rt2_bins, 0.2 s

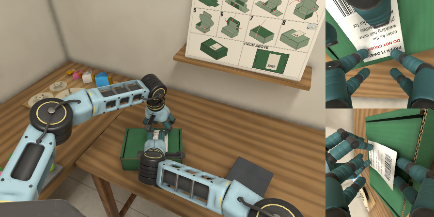R 549 209 869, 72 39 -57, -50 -27 -82, 51, tips 18 -33 131, 19 34 128, -19 32 131, -19 -33 131. L 641 250 854, 19 4 -98, -14 99 1, 34, tips 18 25 131, 19 -26 131, -19 -25 131, -19 26 131. Base. Camera 98 -92 1509, 64 39 -66, 50 -87 -3

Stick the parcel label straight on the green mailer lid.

0 127 128 129 128 128 128 102 128 128 128 128 128 129 128 129 129 128 128 128 128 128 128 128 128 128 168 128 128 128 128 128 128 128 128 128 128 128 128 128 128 128
